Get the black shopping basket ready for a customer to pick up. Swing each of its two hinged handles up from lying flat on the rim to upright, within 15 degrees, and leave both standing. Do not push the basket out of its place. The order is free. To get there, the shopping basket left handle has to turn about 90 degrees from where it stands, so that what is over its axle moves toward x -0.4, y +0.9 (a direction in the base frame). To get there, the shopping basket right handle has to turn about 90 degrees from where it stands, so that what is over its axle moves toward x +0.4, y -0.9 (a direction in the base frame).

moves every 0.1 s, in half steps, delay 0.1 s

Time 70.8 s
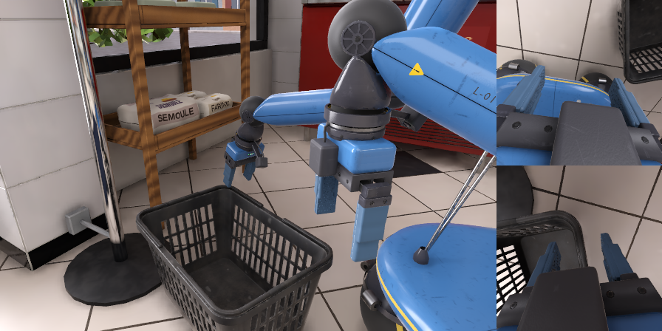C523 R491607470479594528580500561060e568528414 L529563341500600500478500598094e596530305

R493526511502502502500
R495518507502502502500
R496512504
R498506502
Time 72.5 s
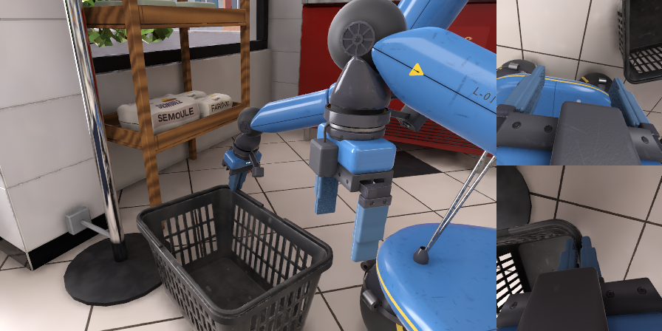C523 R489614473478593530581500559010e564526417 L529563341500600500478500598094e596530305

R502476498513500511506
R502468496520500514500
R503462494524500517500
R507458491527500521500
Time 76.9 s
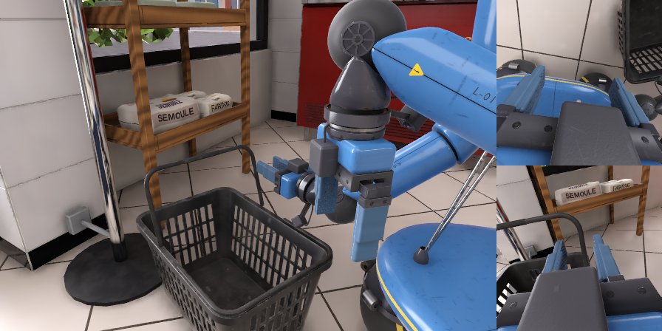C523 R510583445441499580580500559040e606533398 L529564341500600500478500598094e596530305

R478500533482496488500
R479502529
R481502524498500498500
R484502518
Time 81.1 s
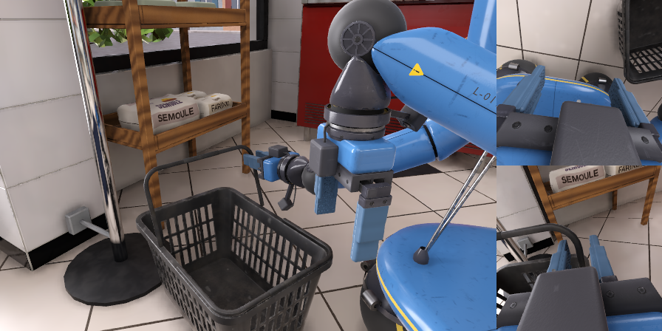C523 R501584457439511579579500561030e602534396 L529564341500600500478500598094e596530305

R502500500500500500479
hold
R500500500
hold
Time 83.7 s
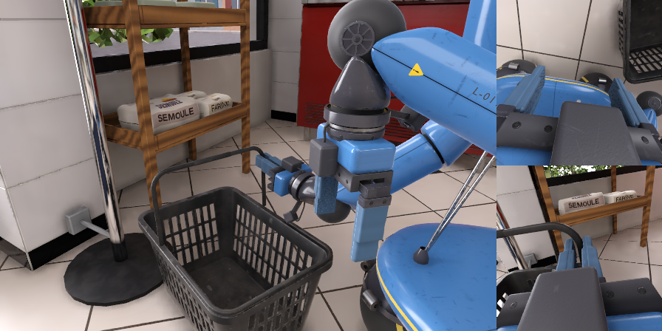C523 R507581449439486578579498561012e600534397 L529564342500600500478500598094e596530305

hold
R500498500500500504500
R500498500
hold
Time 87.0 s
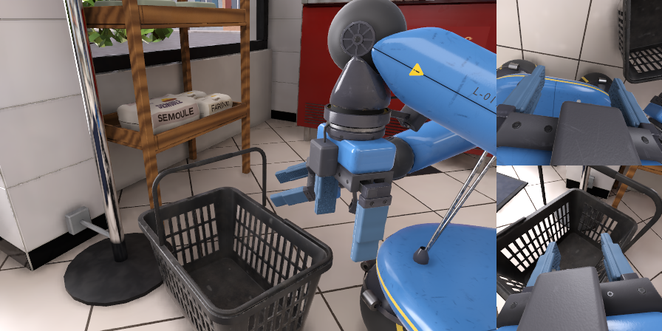C523 R514584409416545530518471594060e635525405 L529563341500600500478500598094e596530305

R503518459497476470500
R505520459495474470500
R505522457495474472500
R505524457497476472500
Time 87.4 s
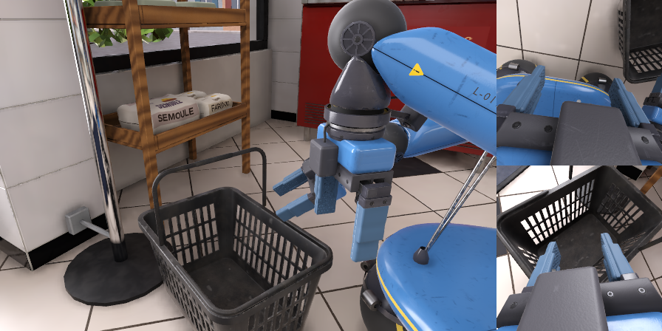C523 R514588400423563513494473596060e635525403 L529563341500600500478500598094e596530305

R507526457497476470500
R509526457495474470500
R507526457495474472500
R507528459497476472500
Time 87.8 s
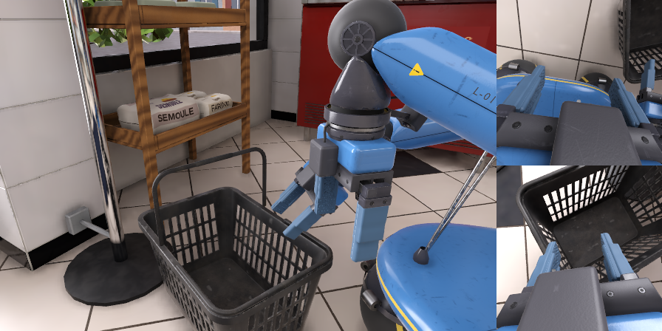C523 R516593391438578498471480593060e630527402 L529563341500600500478500598094e596530305

R507530459497476470500
R509530459497476470500
R509530461497476472500
R510528465497476472500
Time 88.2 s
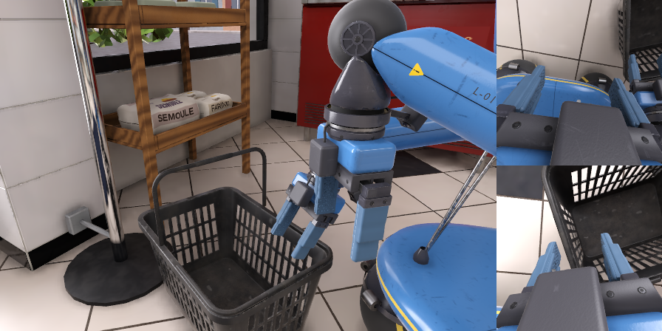C523 R517600382457589486451490587060e621530401 L529563341500600500478500598094e596530305

R509520473495482478500
R506512483496488486500
R503506492
R500502498
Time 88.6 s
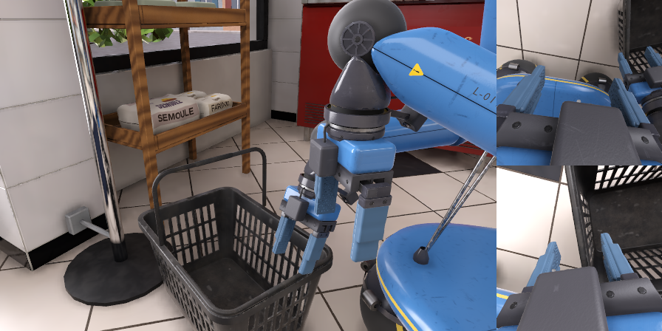C523 R519604376472594479440500580060e613532400 L529563341500600500478500598094e596530305

hold
hold
R496512496502500500463
R491524493502502500500
R489530491
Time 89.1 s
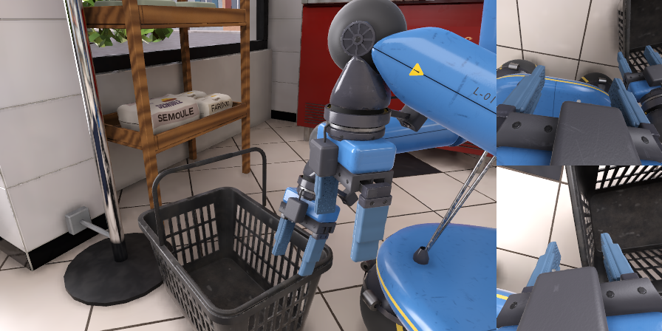C523 R519605376472594479440500580060e612532400 L529563341500600500478500598094e596530305

R489532493
R491528493500502498500
R493522495
R494514497
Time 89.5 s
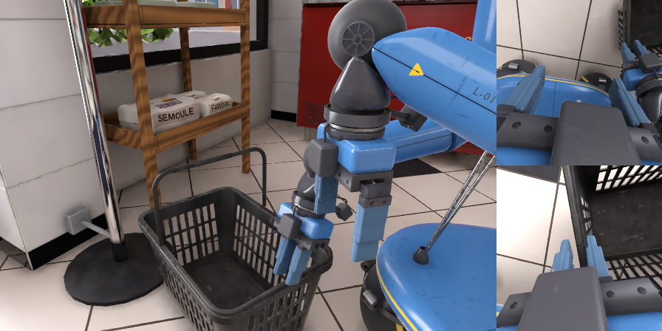C523 R516612374473594480441500581023e607533400 L529563341500600500478500598094e596530305

R498506498
R500502500
hold
R500500500500500500486
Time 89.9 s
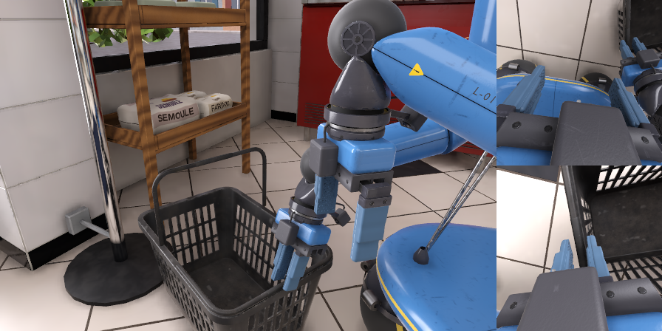C523 R515614374473594480441500581023e606533399 L529563341500600500478500598094e596530305

hold
hold
hold
hold
hold
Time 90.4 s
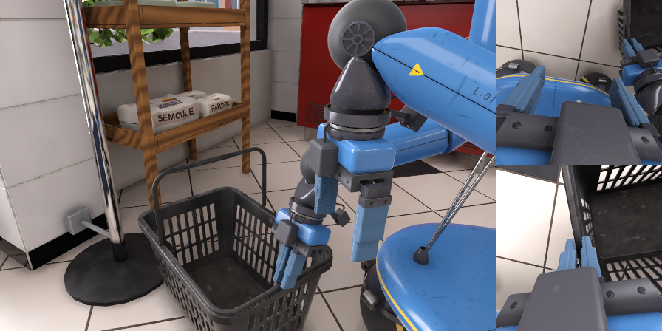C523 R515614374473594480441500581010e606533399 L529563341500600500478500598094e596530305

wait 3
R500500500
hold
hold
R502494500
R502484500
R500470500
R498458502
R495448505
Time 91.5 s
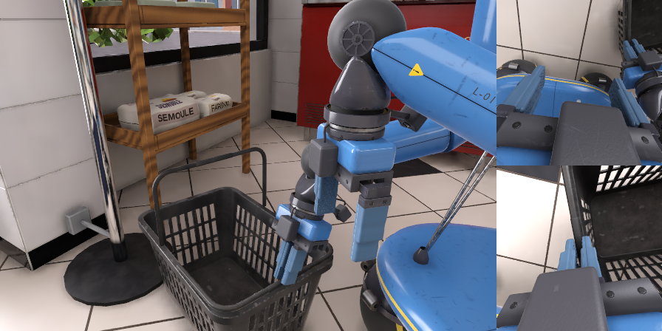C523 R515611374473594480441500581010e607533400 L529564341500600500478500598094e596530305

R491440509
R488432518
R483430524
R475430531
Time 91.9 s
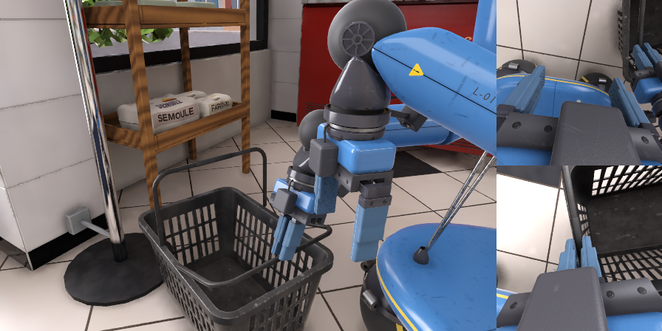C523 R514598376473594480441500581011e608533399 L529564341500600500478500598094e596530305

R468432540502500502500
R461440549504500504496
R458448553509500507509
R456458555513502511500
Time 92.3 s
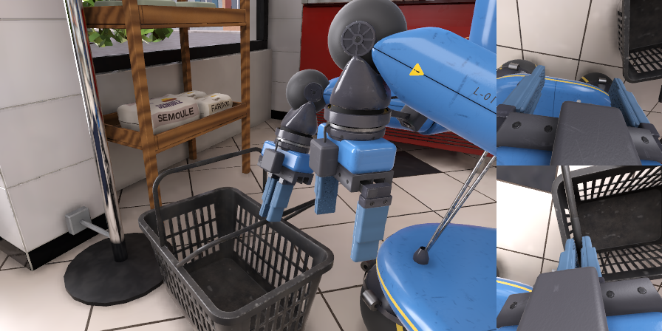C523 R509584383473594481441499581011e604534398 L529563341500600500478500598094e596530305

R456466557518502512497
R456474557518500514500
R460484553516500512500
R465492546513500509500
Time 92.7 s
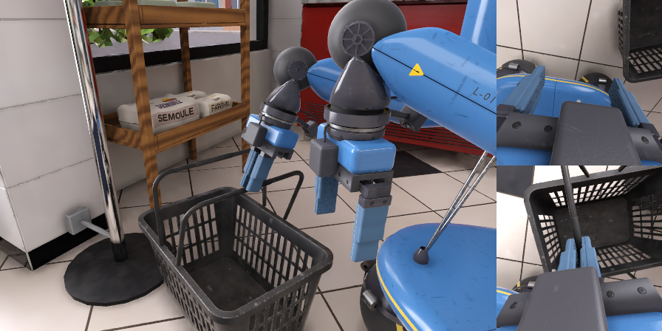C523 R498575397464593492442485580009e598534397 L529564342500600500478500598094e596530305

R472496537511502507500
R479500527507502505500
R488502518
R495502509502500502500
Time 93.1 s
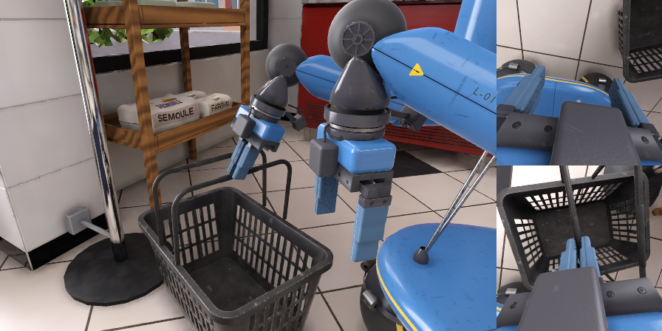C523 R492573406459591499443476579008e594534398 L529563341500600500478500598094e596530305

hold
hold
R500502498500500500522
hold
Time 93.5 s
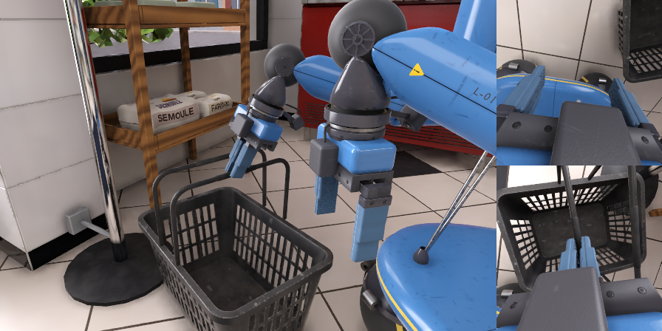C523 R491573407458591499443475578008e594534398 L529563341500600500478500598094e596530305

hold
R500502500
hold
hold
R502496498
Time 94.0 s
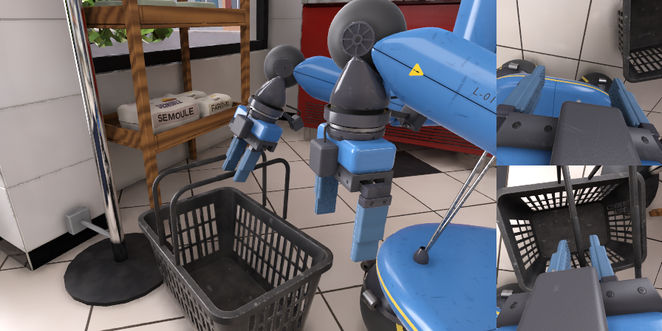C523 R491574407459591499443475578030e594534398 L529563341500600500478500598094e596530305

R506486499
R514472500500500500520
R524458495
R533448488500500500540
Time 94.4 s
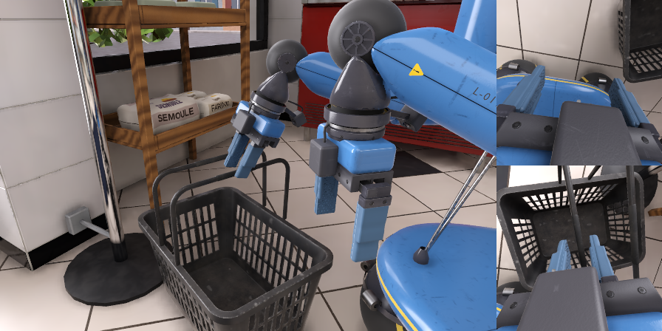C523 R493570407458591499443475578030e595534397 L529564341500600500478500598094e596530305

R536448482500500500540
R538454477500500498532
R530466480
R520478486500500500500
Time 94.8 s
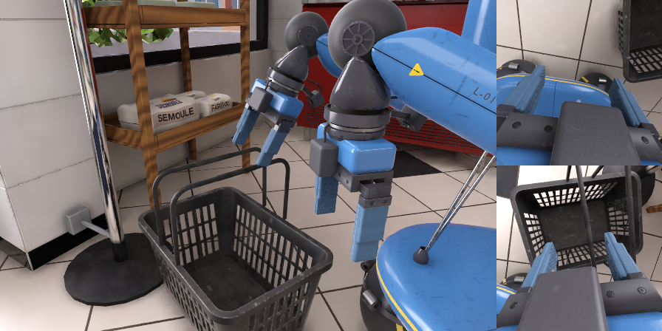C523 R501559403459591499443475578077e600534397 L529563341500600500478500598094e596530305

R511490493
hold
hold
hold
